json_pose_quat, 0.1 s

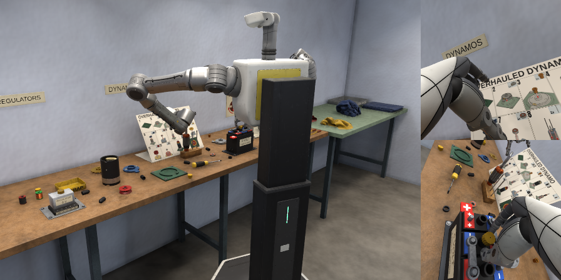R 602 -162 965, 1 0 -100, 16 99 0, 18, tips 15 27 133, 16 75 135, 7 47 71, -11 45 64. L 638 329 1041, 71 12 -69, -56 -49 -67, 73, tips 9 10 133, 17 -110 135, 7 -47 80, -11 -44 71. Base. Camera -1272 823 1538, 88 -36 -30, -38 -93 1
{"right": {"position": [0.602, -0.162, 0.965], "rotation": [0.004, 0.082, 0.997, -0.002], "gripper": 0.018, "thumb": [0.015, 0.027, 0.133], "index": [0.016, 0.075, 0.135], "middle": [0.007, 0.047, 0.071], "ring": [-0.011, 0.045, 0.064]}, "left": {"position": [0.638, 0.329, 1.041], "rotation": [0.243, -0.805, 0.444, -0.310], "gripper": 0.073, "thumb": [0.009, 0.010, 0.133], "index": [0.017, -0.110, 0.135], "middle": [0.007, -0.047, 0.080], "ring": [-0.011, -0.044, 0.071]}, "base": [0.000, 0.000, 0.000]}

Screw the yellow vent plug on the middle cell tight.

{"right": {"position": [0.603, -0.160, 0.965], "rotation": [-0.001, -0.187, 0.982, 0.001], "thumb": [0.015, 0.026, 0.134], "index": [0.016, 0.075, 0.136], "middle": [0.007, 0.047, 0.078], "ring": [-0.011, 0.044, 0.069]}, "left": {"position": [0.638, 0.329, 1.040], "index": [0.017, -0.112, 0.134], "ring": [-0.011, -0.043, 0.071]}}
